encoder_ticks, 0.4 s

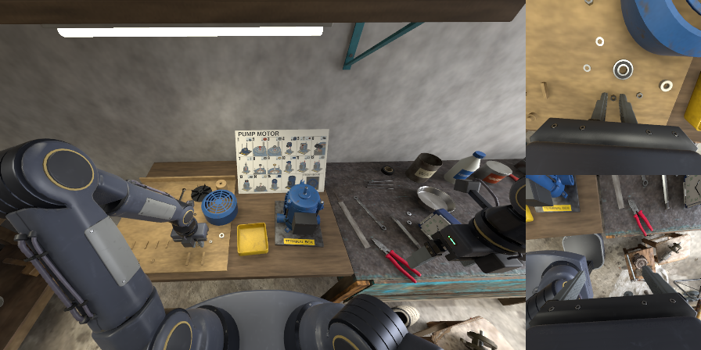R joints -28 -40 -24 114 -36 104 1, 173 -380 1172, 0 0 -100, 0 -100 0, 104. L joints -2 30 -11 127 -35 25 25, 349 239 884, 0 0 -100, 0 -100 0, 21. Torso joints 561. Base. Camera 51 -3 1575, 69 -2 -73, -3 -100 0
1727,1593,1779,3350,1638,3230,2064,104,2020,2386,1918,3494,1649,2334,2330,21,561,0,0,2048

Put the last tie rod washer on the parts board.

1727,1593,1779,3350,1638,3230,2064,104,1963,2326,1964,3484,1690,2434,2336,21,561,0,0,2048
